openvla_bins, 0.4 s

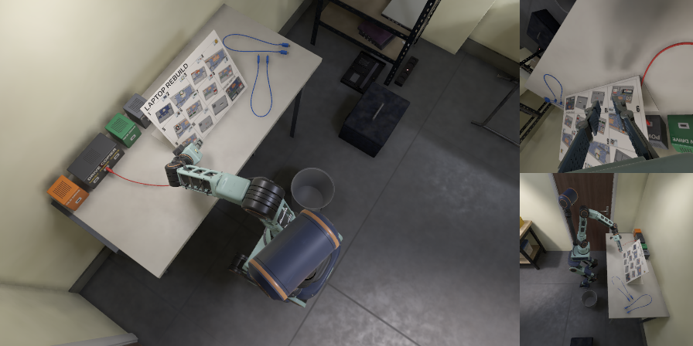R -246 -105 1499, 5 -38 92, -77 57 28, 28. Base. Camera 1501, 0 -33 -94

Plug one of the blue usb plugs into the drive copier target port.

175 73 148 141 131 151 53 128 128 128
